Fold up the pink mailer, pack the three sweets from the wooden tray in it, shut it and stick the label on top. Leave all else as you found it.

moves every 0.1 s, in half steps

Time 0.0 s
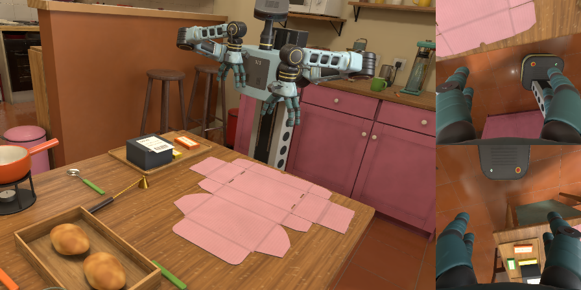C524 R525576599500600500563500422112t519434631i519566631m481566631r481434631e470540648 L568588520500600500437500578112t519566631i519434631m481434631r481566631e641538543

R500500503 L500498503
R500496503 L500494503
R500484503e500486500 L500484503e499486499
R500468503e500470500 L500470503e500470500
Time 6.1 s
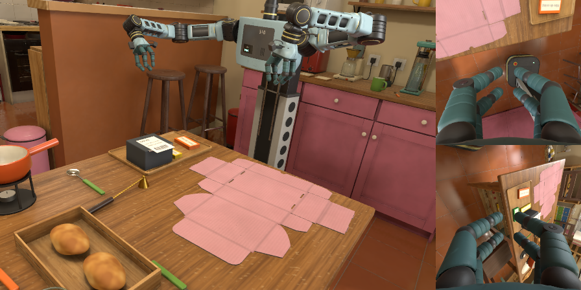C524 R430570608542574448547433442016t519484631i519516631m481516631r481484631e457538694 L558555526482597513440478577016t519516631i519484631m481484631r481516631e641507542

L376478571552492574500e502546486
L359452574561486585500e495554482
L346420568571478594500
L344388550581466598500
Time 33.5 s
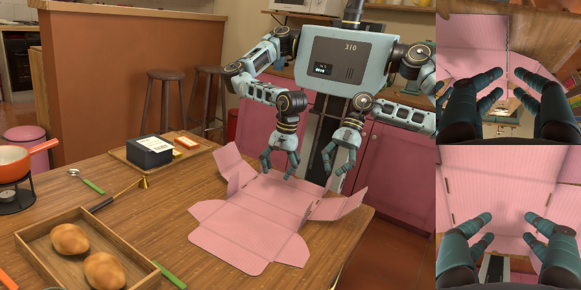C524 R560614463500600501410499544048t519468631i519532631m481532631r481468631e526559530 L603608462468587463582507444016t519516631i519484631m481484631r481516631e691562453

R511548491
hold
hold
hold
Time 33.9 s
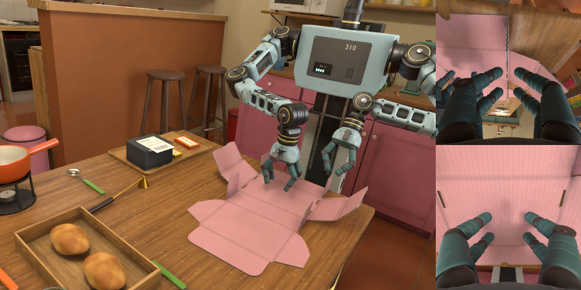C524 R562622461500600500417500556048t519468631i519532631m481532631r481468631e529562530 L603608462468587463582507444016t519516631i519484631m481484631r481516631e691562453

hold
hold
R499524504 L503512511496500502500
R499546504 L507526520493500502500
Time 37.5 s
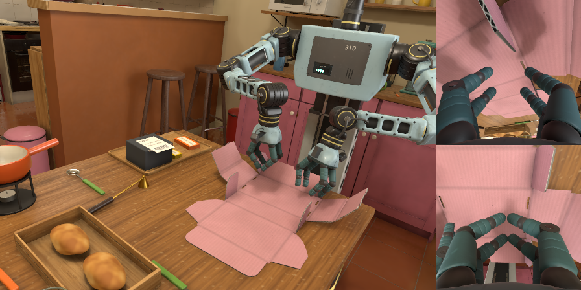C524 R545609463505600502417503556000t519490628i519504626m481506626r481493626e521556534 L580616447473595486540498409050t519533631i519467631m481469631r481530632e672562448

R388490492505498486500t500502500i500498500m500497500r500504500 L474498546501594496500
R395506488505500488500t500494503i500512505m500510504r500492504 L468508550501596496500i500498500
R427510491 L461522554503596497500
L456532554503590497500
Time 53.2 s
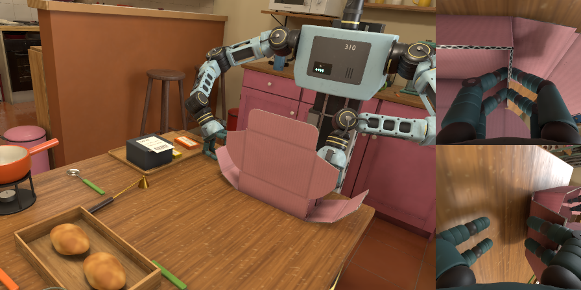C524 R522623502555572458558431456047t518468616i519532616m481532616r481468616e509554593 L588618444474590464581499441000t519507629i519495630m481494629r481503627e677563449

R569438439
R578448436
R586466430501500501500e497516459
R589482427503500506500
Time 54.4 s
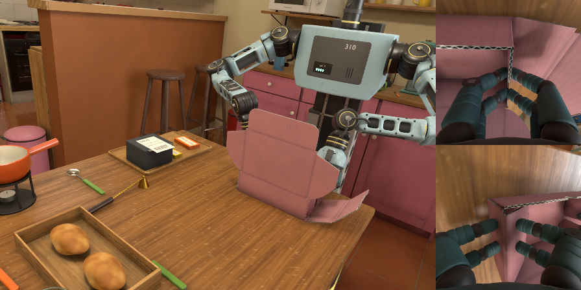C524 R550621481533592480573462444019t518481610i519516608m481516609r481482608e511563566 L588618444474590464581499441000t519507629i519495630m481494629r481503627e677563449

R501536496540496531500t500498500i500501500m500501500r500501500
R501536496540496531500t500498500i500504501m500504501r500498502
R500532500542496528500t500498499i500506501m500505501r500496501
R499530501545496522500t500502499i500502501m500501501r500500501
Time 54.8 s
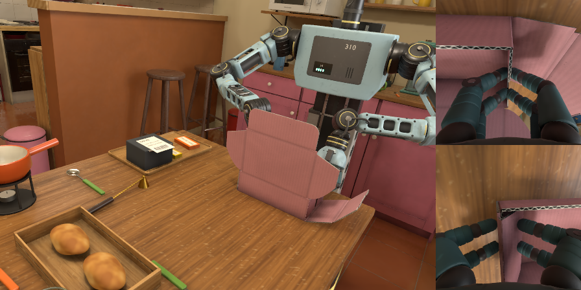C524 R550626482518598499578485440024t518479610i519518609m481519609r481480609e515563553 L588618444474590464581499441000t519507629i519495630m481494629r481503627e677563449

R496530504544496511500t500501499i500499500r500501500
R493528505543498501500t500504498i500494498m500494498r500506498
R493526507537500495500t500507495i500488493m500488493r500512493
R493526507529500492500t500511493i500484489m500483489r500516489
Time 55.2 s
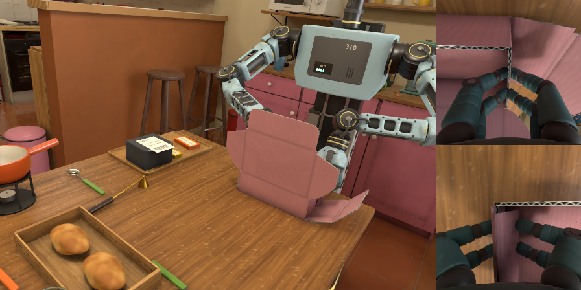C524 R549630483514596523580503440018t518482608i519515608m481517607r481482608e521564542 L588618443474590464581500441000t519507629i519495630m481494629r481503627e677563449

R495524506520500493500i500487491m500486492
R497520503t500505497i500493496m500492496r500509496
R499516499t500501499i500498499m500498501r500503502 L498520496
Ri500498499m500498501
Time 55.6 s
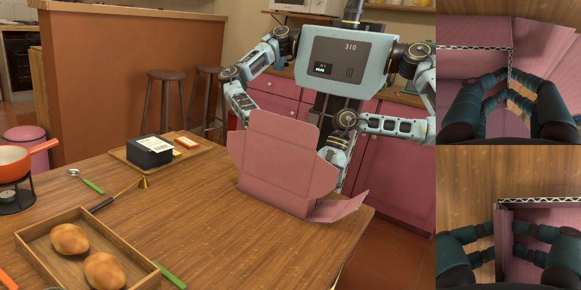C524 R549632484516594530580506440008t518486606i519510605m481511604r481487604e523564540 L588618444474590464581500441000t519507629i519495630m481494629r481503627e676563449

Rt500506495i500491494m500492496r500509497
Rt500509492i500488491m500488493r500514491
Rt500511491i500487490m500487492r500516489
Rt500511492i500487491m500487493r500516490
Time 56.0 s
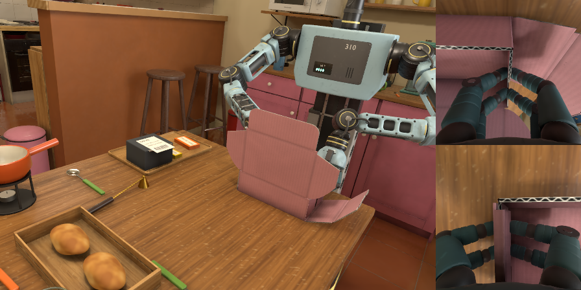C524 R548632484515594530580507440003t519488606i519507604m481508603r481488604e523564540 L588618444474590464581500441000t519507629i519495630m481494629r481503627e676563449

Rm500489493
Rt500510492
hold
R501510499
hold
R501514499
L500514497
L500504500
Ri500488489m500488490r500516488 L501500501t500486493i500522486m500522487r500480488
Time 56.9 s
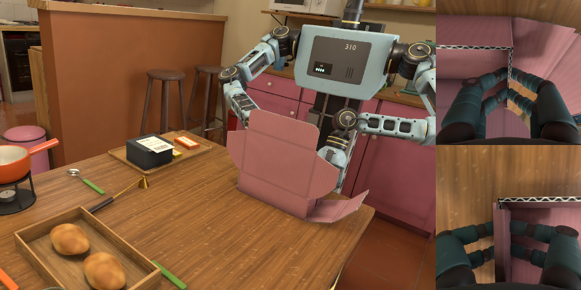C524 R548632484515594530580507440003t519488606i519507605m481507604r481489605e523564540 L588618444475590464581499441000t519507629i519495630m481494629r481503628e676563449

L501498501t500500499i500501500m500499500r500500499
Lt500502500i500498500m500498500r500502500
Lt500504500i500496500m500496500r500504500
Lt500504500i500496499m500496500
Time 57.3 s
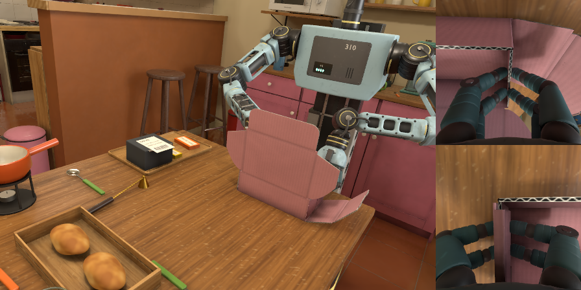C524 R548632484515594530580507440003t519488606i519507604m481507604r481489605e523564540 L588618444475590465581499441003t518510629i519491631m481491630r481506628e676563449

hold
Li500495500m500496500r500503501
Lt500502501i500495501m500496501r500505502
L503484506501500499500t500503501r500506502
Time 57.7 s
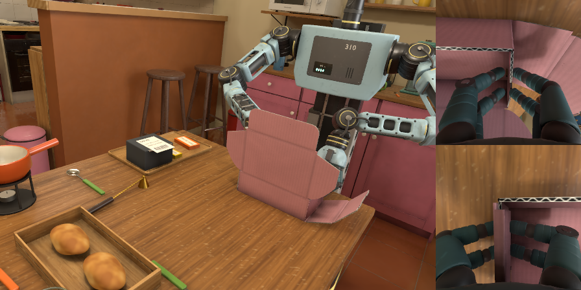C524 R548632484515594530580507440003t519488606i519507604m481507604r481489605e523564540 L588618444476591465581499441010t518513630i519486631m481487630r481510629e676563449

L509456514504498498500m500497501r500506502
L512440516510498495500t500502501i500498500
L512444514516496488500r500503501
L509458511523496483500
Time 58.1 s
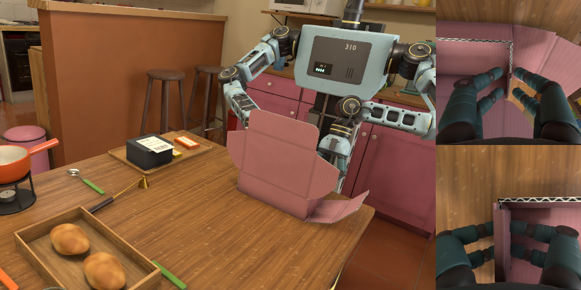C524 R548632484515594530580507440003t519488606i519507604m481507604r481489605e523564540 L590609447479593471582500442015t518516631i519484631m481485631r481515631e676560448

L506470508527496479500
L503480506525496482500
hold
hold
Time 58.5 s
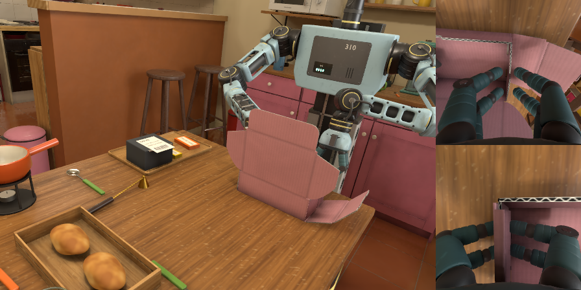C524 R548632484515594530580507440003t519488606i519507604m481507604r481489605e523564540 L591606448488598482583499444015t518516631i519484631m481485631r481515631e673559446

hold
L500500500
hold
hold
hold
L499502499
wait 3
Lt500501500m500499500r500501500
Lt500508502i500493502m500492502r500508502
Lt500524505i500477505m500476505r500524505
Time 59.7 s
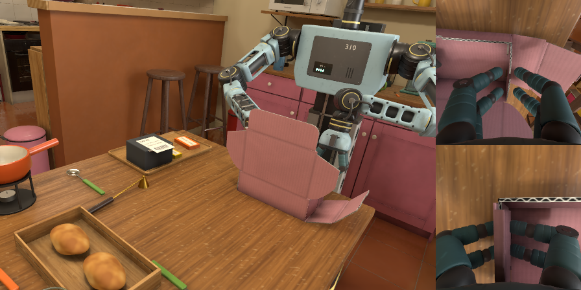C524 R548632484515594530580507440003t519488606i519507604m481507604r481489605e523564540 L591606448489598482583499444018t518517631i519483631m481483631r481517631e672559446

Lt500536503i500460503m500460503r500540503
Lt500542498i500457499m500457499r500543499
Li500467496m500468496r500533496
Lt500517496
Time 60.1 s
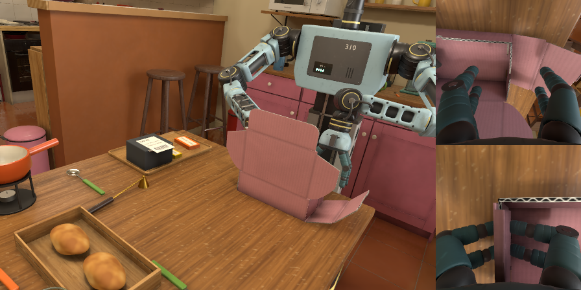C524 R548632484515594530580507440003t519488606i519507604m481507604r481489605e523564540 L591606447489598482583499444102t518560633i519442634m481442634r481558634e672559446

Li500492497m500492497
hold
L504498496503502503500t500495499i500505499m500504499r500495499
L525488482515504508500t500488500i500511500m500511500r500488500
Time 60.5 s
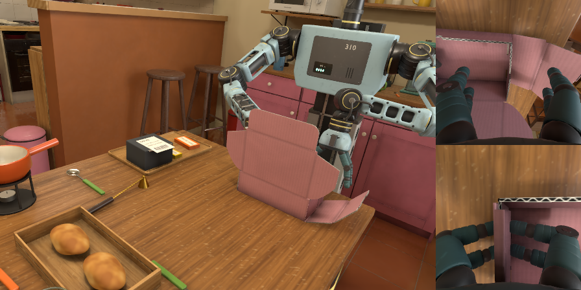C524 R548632484515594530580507440003t519488606i519507604m481507604r481489605e523564540 L591606447489598482583500444112t518566631i519434631m481434631r481566632e672559446

L549478467525506514500i500512500m500511500
L567472456533506520500t500488500i500511500m500511500r500489500
L576474450535508524500t500489499i500511499m500510499r500490499
L578482447537508525500t500489497i500511498m500511499r500490499
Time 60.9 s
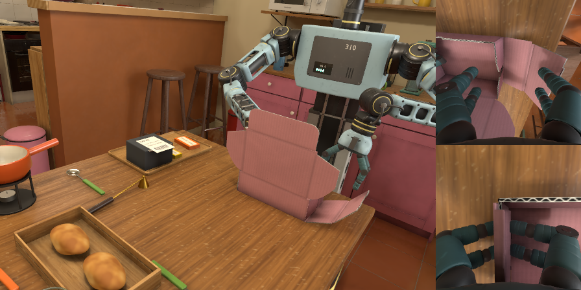C524 R548632484515594530580507440003t519488606i519507604m481507604r481489605e523564540 L600602442478598499580517442085t518550631i519449631m481448631r481551632e688554447

L580492445537508525500t500488490i500511493m500511494r500490494
L581506441537508525500t500487486i500514486m500513487r500488487
L582516442535506527500t500495491i500506491m500507491r500490489
L578526444534506528500t500495493i500505492m500505492r500495492
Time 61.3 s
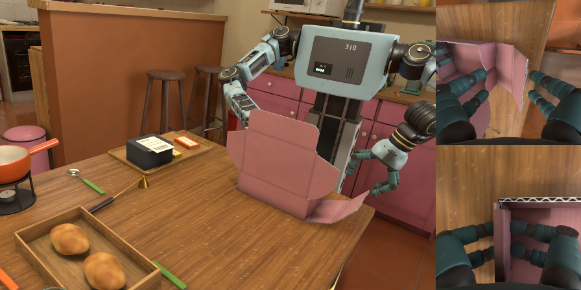C524 R548632484515594530580507440003t519488606i519507604m481507604r481489605e523564540 L614602433464591521573541445056t518535619i519463622m481462623r481538623e703548452

L570534450533504530500t500497496i500505494m500505493r500494493
L553546459531504531500t500498499i500503499m500503499r500498500
L536558473528502531500t500493498i500511497m500511497r500489497
L518568486519502523500t500497499i500502499m500503499r500498499
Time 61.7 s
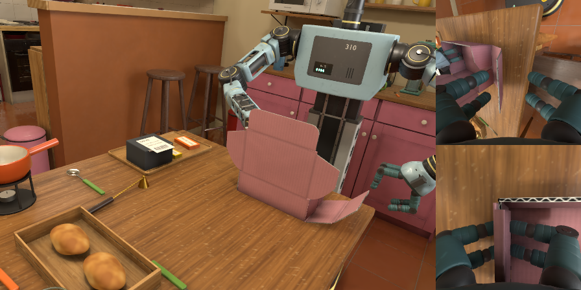C524 R548632484515594530580507440003t519488606i519507604m481507604r481489605e523564540 L623609426450578538562563453049t518532617i519467618m481467619r481533619e706549455

L506572497t500494497i500508497m500508497r500492497
L499568501t500502500i500496500m500496500r500504500
L497556503i500497499m500498498r500503498e486518498
L497536503t500504501
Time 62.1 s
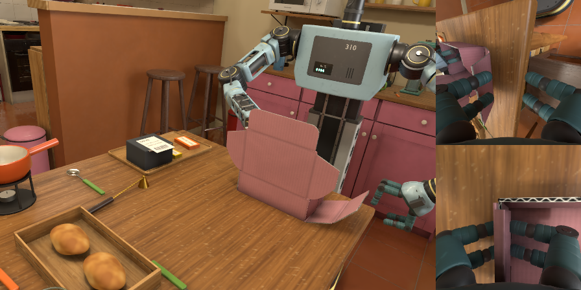C524 R548632484515594530580507440003t519488606i519507604m481507604r481489605e523564540 L624620426445573542558569456044t519530615i519470616m481469617r481531617e703555456

hold
hold
Lm500499500
hold
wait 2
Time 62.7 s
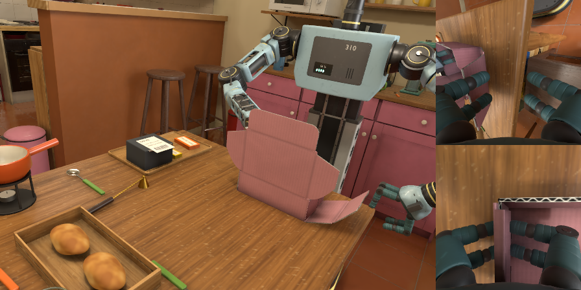C524 R548632484515594530580507440003t519488606i519507604m481507604r481489605e523565540 L624622426446573541558568456048t519532615i519468616m481468615r481532615e703555455

L470496516
L443490529500502500500
L434478537503502503500
L442470537504502504500
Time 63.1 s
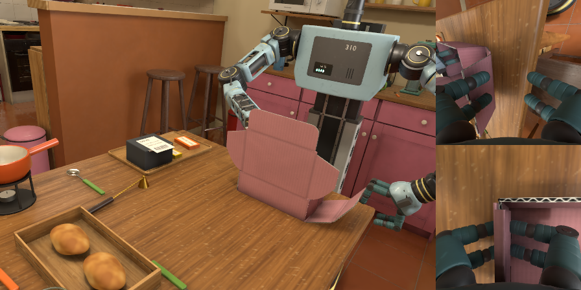C524 R548632483515594530580507440003t519488606i519507604m481507604r481489605e523565540 L619621429446573542558568455048t519532615i519468616m481468616r481532615e701556455

L440464545504500504500
L429462557
L415470566499500499500
L411480571496500496500
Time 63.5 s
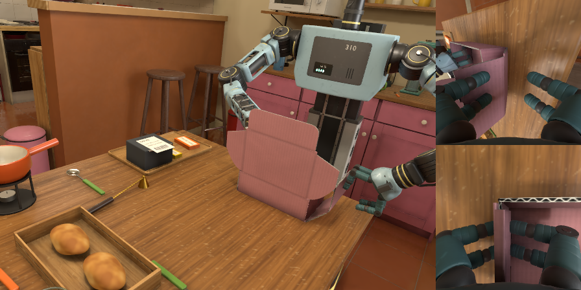C524 R548632483515594530579507440003t519488606i519507604m481507604r481489605e523565540 L606615438445572543557570456047t519532615i519468616m481468615r481532615e699557454

L414496568493500493500
L422510562490500488500t500499500i500501500m500501500r500499500
L437522551483500480500t500497499i500504499m500504499r500496499
L452530538477500471500t500494498i500509497m500509497r500491497e443508483
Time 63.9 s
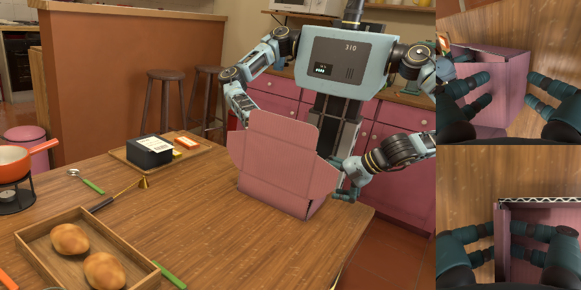C524 R548632483515594530579507440003t519488606i519507604m481507604r481489605e523565540 L593615448450577539561563453046t519531615i519469615m481469615r481531615e691561452

L471532523474502463500t500489495i500516493m500517493r500484493
L484532512475504459500t500488494i500517492m500517492r500483491
L493534505477504454500t500492496i500511495m500511495r500489494
L500534500478504456500t500499499i500504498m500504498r500496498
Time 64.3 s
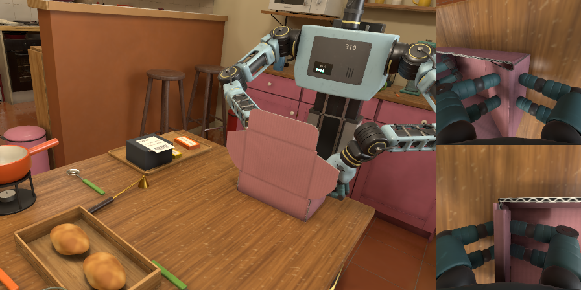C524 R548632483515594530579507440002t519488606i519507604m481507604r481489605e523564539 L590621451469591528572541444019t519519610i519484609m481483609r481517608e681561449

L500534500478504456500i500499500m500499500r500500501
L500534500480504454500t500502500i500496501m500496501r500503502
L501530499484504453500t500502499i500494501m500495501r500505502
L504528498489502452500t500498499i500498501m500499501r500501501
